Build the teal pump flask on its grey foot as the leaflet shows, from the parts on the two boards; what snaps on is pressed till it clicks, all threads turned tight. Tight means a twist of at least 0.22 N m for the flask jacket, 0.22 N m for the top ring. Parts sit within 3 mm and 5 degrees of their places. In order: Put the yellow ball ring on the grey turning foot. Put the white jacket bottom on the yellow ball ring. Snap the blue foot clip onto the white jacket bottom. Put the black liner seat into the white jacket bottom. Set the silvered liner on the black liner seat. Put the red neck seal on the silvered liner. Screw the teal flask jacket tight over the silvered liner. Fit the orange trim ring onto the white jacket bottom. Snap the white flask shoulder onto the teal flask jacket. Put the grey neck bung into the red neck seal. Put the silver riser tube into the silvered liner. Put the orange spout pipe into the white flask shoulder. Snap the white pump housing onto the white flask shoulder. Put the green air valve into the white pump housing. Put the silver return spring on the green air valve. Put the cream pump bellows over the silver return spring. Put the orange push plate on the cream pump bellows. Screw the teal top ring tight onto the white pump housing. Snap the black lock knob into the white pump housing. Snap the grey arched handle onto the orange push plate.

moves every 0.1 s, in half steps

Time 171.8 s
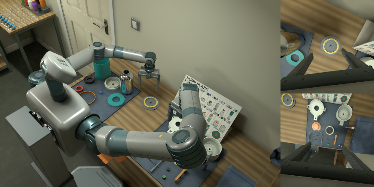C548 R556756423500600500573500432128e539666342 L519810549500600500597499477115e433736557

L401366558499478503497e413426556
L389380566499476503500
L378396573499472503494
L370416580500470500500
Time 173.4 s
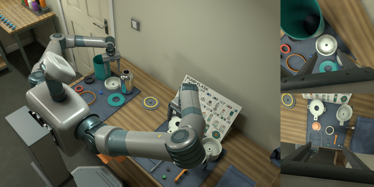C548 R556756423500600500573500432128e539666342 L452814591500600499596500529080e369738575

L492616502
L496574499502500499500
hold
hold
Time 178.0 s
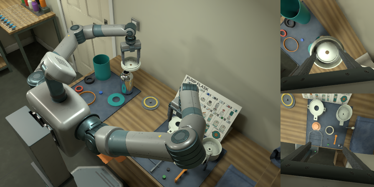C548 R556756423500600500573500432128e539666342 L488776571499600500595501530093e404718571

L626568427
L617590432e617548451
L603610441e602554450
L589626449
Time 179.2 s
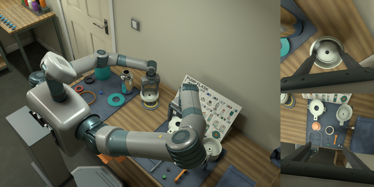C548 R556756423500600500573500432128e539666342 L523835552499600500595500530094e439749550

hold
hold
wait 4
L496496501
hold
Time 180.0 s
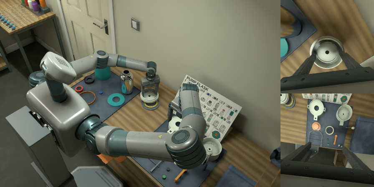C548 R556756423500600500573500432128e539666342 L523836552500600500595500530094e439750550

hold
L496496499
hold
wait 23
L502500485
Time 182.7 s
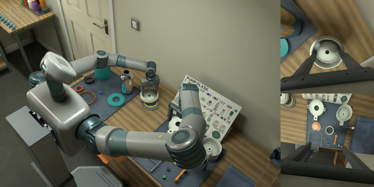C548 R556756423500600500573500432128e539666342 L523836552500600500595500530094e439750550

L507504469
L509508455
L511510455
L506512467
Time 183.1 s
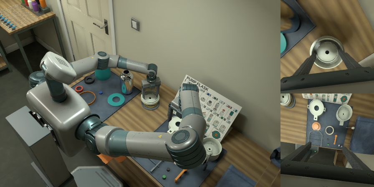C548 R556756423500600500573500432128e539666342 L524837547500600501595500530094e441751548

L504514478
L499516490
L498518494
L497520499
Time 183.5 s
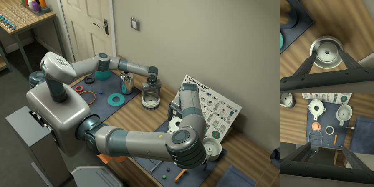C548 R556756423500600500573500432128e539666342 L525840544500600500595500530094e442753547

L497520499
hold
hold
hold
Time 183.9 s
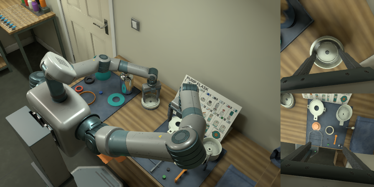C548 R556756423500600500573500432128e539666342 L525843544500600500595500530094e442755546

hold
hold
hold
L496502499
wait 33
L498498501499500498490
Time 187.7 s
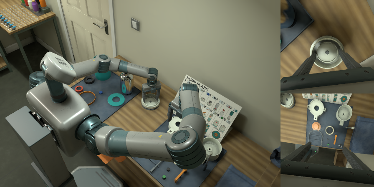C548 R556756423500600500573500432128e539666342 L525843544500600500595500530094e442755546

L498496501
L498494501500500500497
L497492499
L497492499
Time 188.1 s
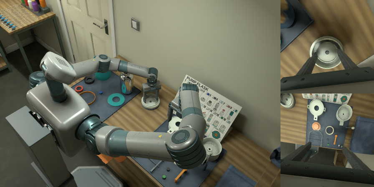C548 R556756423500600500573500432128e539666342 L525843544500600500595500530081e442755546

L497490499
L496472499
L496448499e497466511
L490412503
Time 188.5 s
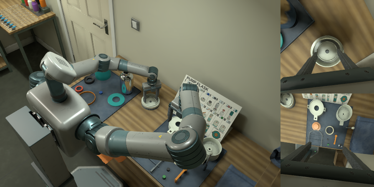C548 R556756423500600500573500432128e539666342 L525839544500600500595500530081e441753547

L482384503
L463366507
L443360511
L418364519500500500500e425428563
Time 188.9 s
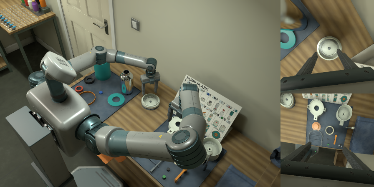C548 R556756423500600500573500432128e539666342 L521820545500600500595500530081e436742554

L398374523e408430566
L381388527e393438567
L369402530498500501497e387446562
L361416531e375456558
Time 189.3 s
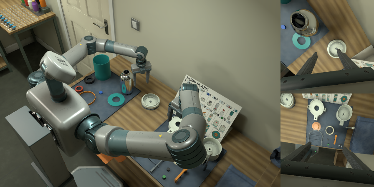C548 R556756423500600500573500432128e539666342 L504801549501600501595499530077e419731565

L353430533499500503494e369462551
L345446533
L341460535499498503492
L337478536
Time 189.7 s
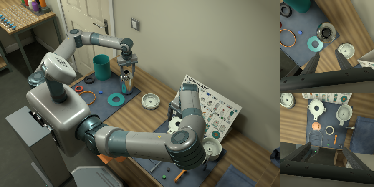C548 R556756423500600500573500432128e539667342 L480791555501600501595499530063e396726573

L337496536498500501492
L339518535e342512509
L343538534498500501491e347518499
L355562532e359522491
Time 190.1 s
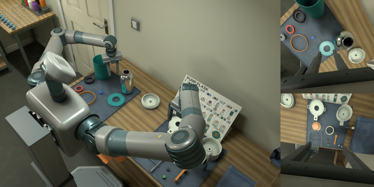C548 R556756423500600500573500432128e539666342 L455792561501600500595499530046e370727575

L367586529
L386608525
L403624520501500502500
L425638515
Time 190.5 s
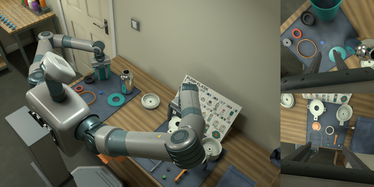C548 R556756423500600500573500432128e539666342 L436808565501600500595499531046e351733573

L445644511
L464636507e486550490
L480620502e502544493
L489580499
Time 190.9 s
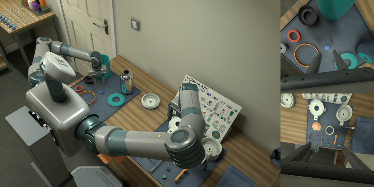C548 R556756423500600500573500432128e539666342 L429831567500600500595500531046e346742571

L495542497
hold
hold
hold
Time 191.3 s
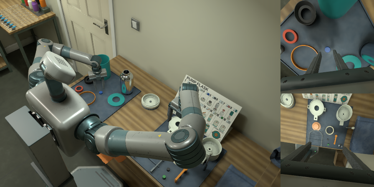C548 R556756423500600500573500432128e539666342 L428836567500600500595500531046e346744570

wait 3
L502498499
hold
hold
L499498498
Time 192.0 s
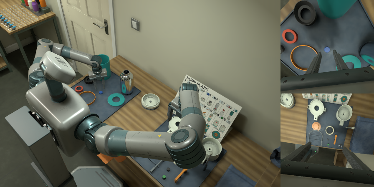C548 R556756423500600500573500432128e539666342 L429836567500600500595500531046e347744570

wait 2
L498514501
L497530503
L497544503
L499548503
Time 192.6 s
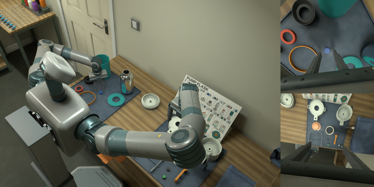C548 R556756423500600500573500432128e539666342 L428839567500600500595500531046e347746570

L498548501
L497544499
L497530499
hold
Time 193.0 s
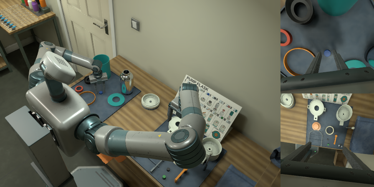C548 R556756423500600500573500432128e539666342 L428847567500600500595500531046e349749570

hold
hold
L499500498500500500460
L499500498500500500460
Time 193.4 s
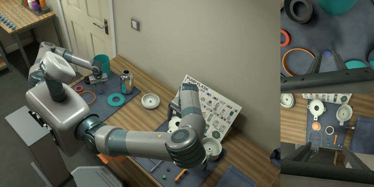C548 R556756423500600500573500432128e539666342 L428848567500600500595500531044e349750570

L499500498500500500471
hold
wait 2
L500474500
L500446500
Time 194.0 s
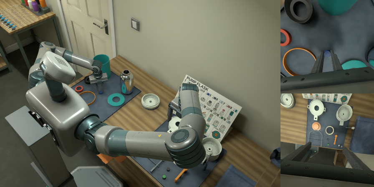C548 R556756423500600500573500432128e539666342 L428847567500600500595500531027e349749570

L502404499e492456507
L507372496e495440510
L519350494
L533340492
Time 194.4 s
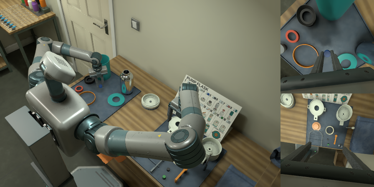C548 R556756423500600500573500432128e539666342 L430826567501600500595499531027e347741571

L552342486
L572350482
L592362478
L609376474e621448519
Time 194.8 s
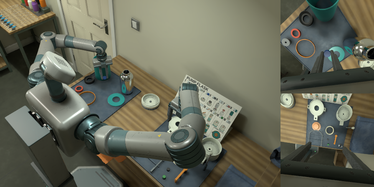C548 R556756423500600500573500432128e539666342 L443803565500600500595500531027e356733574

L627396471
L641418469
L651442466
L658462463
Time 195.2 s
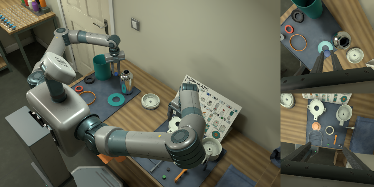C548 R556756423500600500573500432128e539666342 L465790560500600499595501531026e379726575

L660486463
L660506463e665500465
L659530465502502499500
L655550467
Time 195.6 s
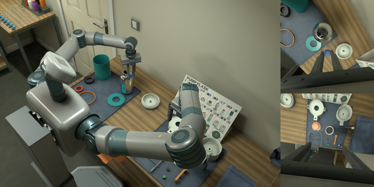C548 R556756423500600500573500432128e539666342 L492791554499600499595501530026e405726571

L645572468
L635590471
L618612474
L600628479e602568431
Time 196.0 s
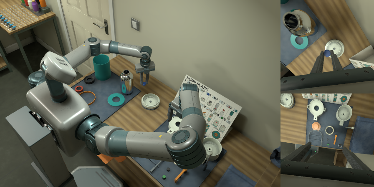C548 R556756423500600500573500432128e539666342 L512803550498600499595502530026e428733561

L579644484
L560648490
L536640493
L516618499
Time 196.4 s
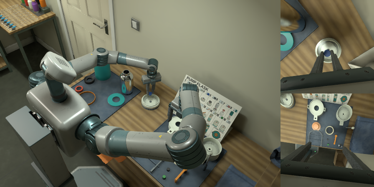C548 R556756423500600500573500432128e539666342 L524829547499600499595501530026e440745551

L503580501
hold
hold
hold
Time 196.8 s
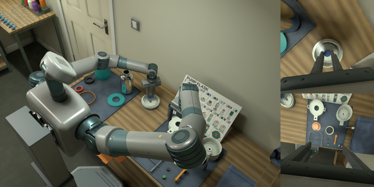C548 R556756423500600500573500432128e539666342 L524836547499600500595500530026e441751548

L497500499
hold
L500506494
L501516483499500498500
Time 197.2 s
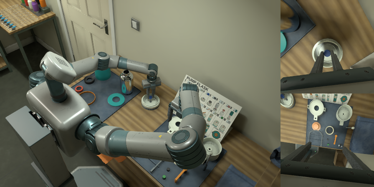C548 R556756423500600500573500432128e539666342 L524837547499600500595501530026e441752548

L502526479
L502526480499498498500e510512486
L500524487
L498520494
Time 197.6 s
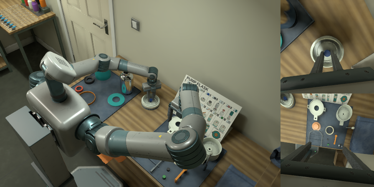C548 R556756423500600500573500432128e539666342 L525841544500600500595500530026e442754546

L497520497
L497520499
L497518499
hold
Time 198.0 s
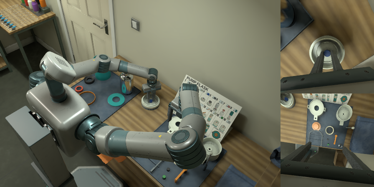C548 R556756423500600500573500432128e539666342 L525844544500600500595500531026e442755545

hold
hold
hold
L497500499
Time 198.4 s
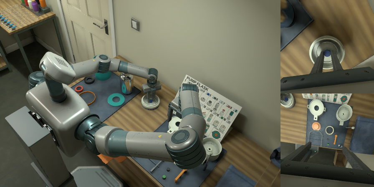C548 R556756423500600500573500432128e539666342 L525844544500600500595500531026e442755545

L497492499
L497490499
hold
hold
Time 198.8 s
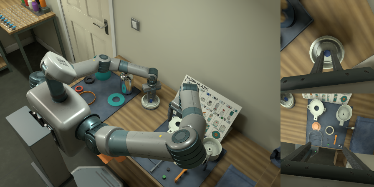C548 R556756423500600500573500432128e539666342 L525843544500600500595500531026e442755546

hold
hold
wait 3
L496498499
L494498500
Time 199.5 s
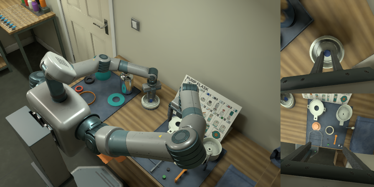C548 R556756423500600500573500432128e539666342 L525843544500600500595500531026e442755546

hold
hold
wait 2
L496500501
L497504503
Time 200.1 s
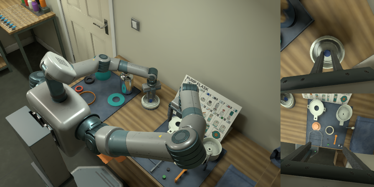C548 R556756423500600500573500432128e539666342 L525843544500600500595500531026e442755546

L497510503
L498512501500502500500
L496512501
hold
